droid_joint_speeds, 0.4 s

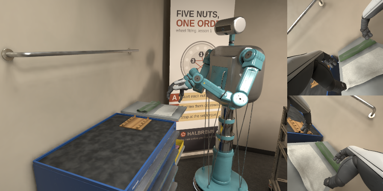R joints 16 5 -42 124 -30 -100 51, 428 -99 1079, 26 -2 -97, 91 -33 25, 64, tips 15 7 124, 22 86 126, 4 86 125. L joints 27 18 -33 111 20 -69 20, 499 63 1080, 21 -19 -96, -88 39 -27, 63, tips 15 -8 125, 21 -86 126, 4 -86 125. Torso joints 469. Base. Camera 1006 1283 1439, -22 -94 -24, -97 23 -1

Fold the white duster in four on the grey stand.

[0.15, 0.38, 0.33, -0.10, 1.04, 0.54, -0.24, 0.33, 0.000, 0.000, 0.000, 0.000, 0.000, 0.000, 0.000, 0.000, 0.000, -0.09, -0.24, -0.14, 0.09, -0.67, -0.38, 0.75, 0.33, 0.000, 0.000, 0.000, 0.000, 0.000, 0.000, 0.000, 0.000, 0.000, 0.000, 0.000, 0.000, 0.000]
